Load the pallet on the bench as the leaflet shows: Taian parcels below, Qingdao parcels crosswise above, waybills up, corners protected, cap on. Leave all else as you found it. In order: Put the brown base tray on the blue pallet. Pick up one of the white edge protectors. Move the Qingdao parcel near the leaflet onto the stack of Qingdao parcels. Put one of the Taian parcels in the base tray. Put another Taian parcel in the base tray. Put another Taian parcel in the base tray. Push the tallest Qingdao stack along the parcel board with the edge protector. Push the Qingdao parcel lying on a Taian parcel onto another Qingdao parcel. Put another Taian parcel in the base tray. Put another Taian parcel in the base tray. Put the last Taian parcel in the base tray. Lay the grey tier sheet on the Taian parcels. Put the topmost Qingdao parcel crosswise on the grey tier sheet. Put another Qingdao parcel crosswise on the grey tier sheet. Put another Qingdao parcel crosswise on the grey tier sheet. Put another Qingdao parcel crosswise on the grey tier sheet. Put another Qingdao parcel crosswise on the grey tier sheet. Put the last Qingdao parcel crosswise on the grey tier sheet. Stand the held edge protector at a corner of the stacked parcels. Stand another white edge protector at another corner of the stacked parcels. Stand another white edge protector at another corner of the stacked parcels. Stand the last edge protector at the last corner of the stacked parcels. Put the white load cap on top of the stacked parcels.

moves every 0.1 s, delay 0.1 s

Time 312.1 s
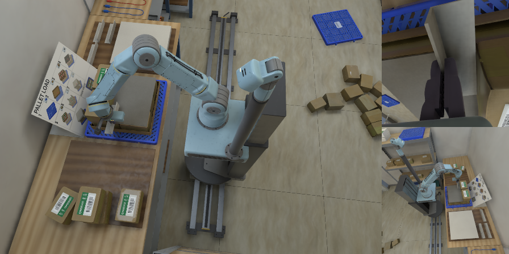C567 R407804386505600500401505512002e464700411

R501447493499497500500e524481500
R496461471497489503500e512490492
R492483446496480505500e497501485
R490497435496476506500e487508481
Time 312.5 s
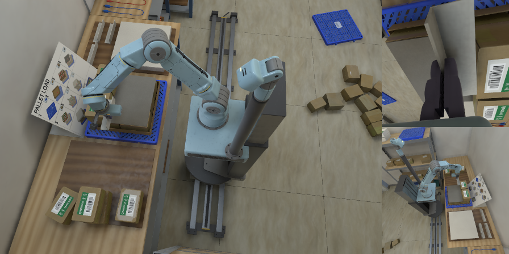C567 R407786377502600498400502500002e469696408

R490500434495475507500e485511480
R491500433494474507500e484514479
R491501434494475507500e483516478
R491501433495475507500e482518476
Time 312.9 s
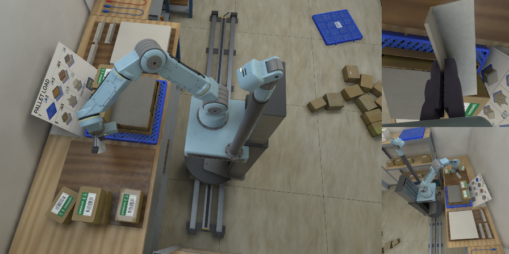C567 R403786348495599490408492463002e462702398

R491499434495475507500e481520475
R491499434494475507500e481522473
R491500434494475507500e482525470
R492500433494475508500e483529467
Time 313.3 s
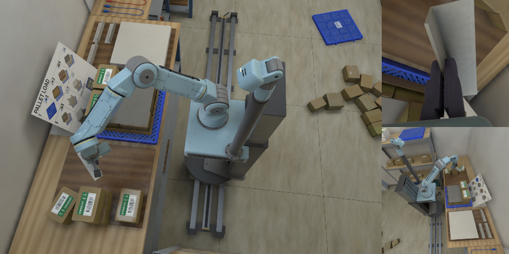C567 R399785323491598481426481436002e456708390

R492500433494475507500e484532464
R492500433495474507500e486536459
R491500435495476507500e490539455
R493502445495480506500e495537458
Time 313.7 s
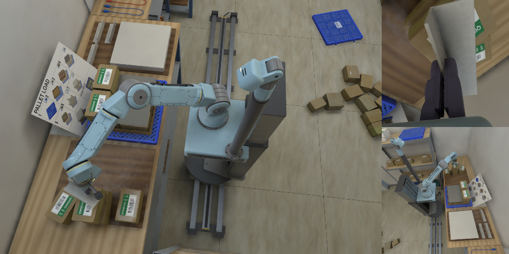C567 R396785293491595469458468415002e449723373

R494503454496482505500e499537460
R494504460496485505500
R497517472497490503500
R499530488499496502500
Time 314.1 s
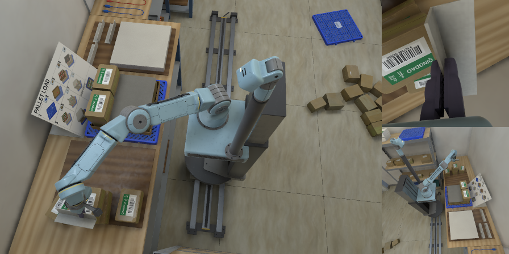C567 R393786272494592461485460409002e448739355

R498523499500499501500
R499509501
hold
hold
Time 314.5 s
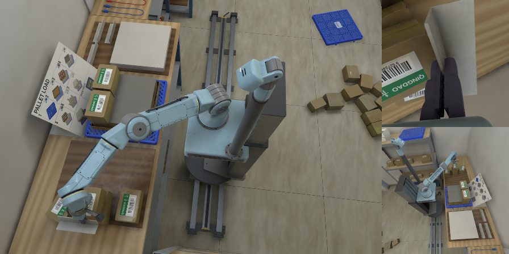C567 R393795269494591460490460409002e447744353

R500507500
R500515500
R500518500
R500515502
